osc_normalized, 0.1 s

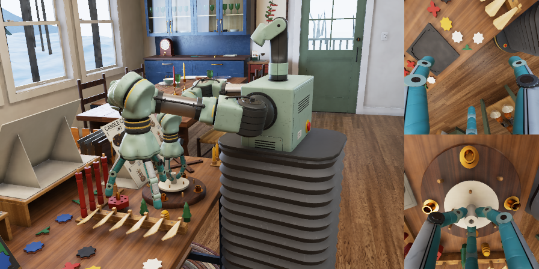R 411 103 80, -1 -1 -100, -93 37 1, 17, tips 0 -17 146, 14 8 147, -14 8 147. L 167 587 284, 0 0 -100, 0 -100 0, 142, tips 0 82 147, 71 -41 147, -71 -41 147. Base. Camera -356 1215 672, 47 -83 -30, -87 -48 -3

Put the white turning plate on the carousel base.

[-0.002, -0.005, -0.013, 0.000, 0.000, 0.000, 0.97, 0.000, 0.000, 0.000, 0.000, 0.000, 0.000, 0.000, 0.000, 0.000, 0.000, 0.000, 0.000, 0.000, 0.000, 0.000, -1.00, 0.000, 0.000, 0.000, 0.000, 0.000, 0.000, 0.000, 0.000, 0.000, 0.000, 0.000, 0.000]
